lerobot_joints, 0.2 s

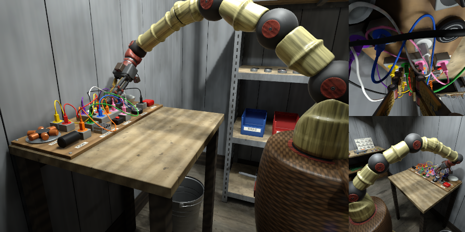R joints 15 50 7 61 46 74 -113, 807 -12 71, 11 69 -72, -98 17 1, 15. Torso joints 87. Base. Camera 191 737 310, 37 -87 -31, -92 -39 0
{"j1.pos": 15.2, "j2.pos": 49.8, "j3.pos": 6.8, "j4.pos": 61.1, "j5.pos": 46.1, "j6.pos": 74.0, "j7.pos": -113.1, "grip.pos": 11, "t1.pos": 86.7, "forward.pos": 0.0, "left.pos": 0.0, "turn_left.pos": 0.0}

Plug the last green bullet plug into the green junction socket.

{"j1.pos": 15.2, "j2.pos": 49.8, "j3.pos": 6.9, "j4.pos": 61.2, "j5.pos": 46.2, "j6.pos": 74.0, "j7.pos": -113.4, "grip.pos": 19, "t1.pos": 86.6, "forward.pos": -0.2, "left.pos": 0.0, "turn_left.pos": 0.0}
